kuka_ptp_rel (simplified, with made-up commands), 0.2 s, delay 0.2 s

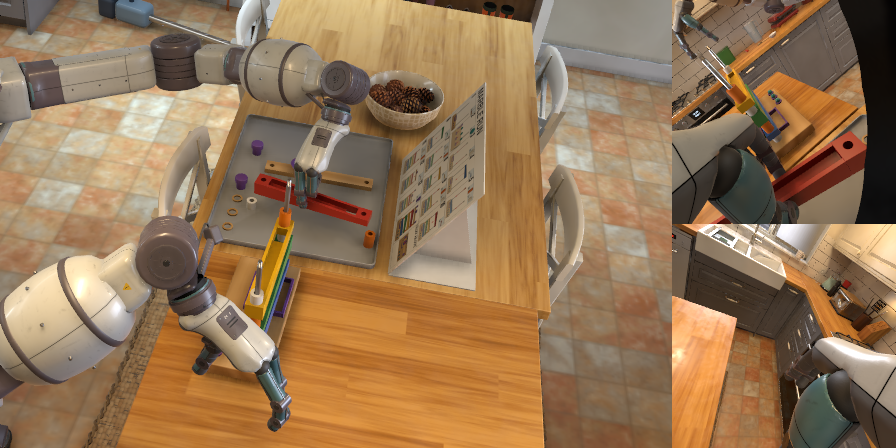R joints 143 65 -72 87 67 -98 43, 777 -554 287, 0 0 -100, 87 -50 0, 119, tips 21 -14 152, 30 130 154, 6 130 155. L joints 128 30 -74 63 119 -93 -68, 857 125 112, 1 0 -100, 28 96 0, 13, tips 22 -37 152, 23 -85 154, 9 -55 79. Torso joints 286. Base. Camera 816 -1384 1345, 6 75 -65, 99 3 12

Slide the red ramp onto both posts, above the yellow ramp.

R: PTP_REL {A1 0.11, A2 -0.09, A3 0.03, A4 -0.16, A5 -0.01, A6 -0.06, A7 -0.10}
L: PTP_REL {A1 -1.96, A2 0.24, A3 -0.65, A4 0.07, A5 -0.77, A6 -0.16, A7 -4.09}
L: GRIP(0.0)
SET_torso({t1 -1.3})
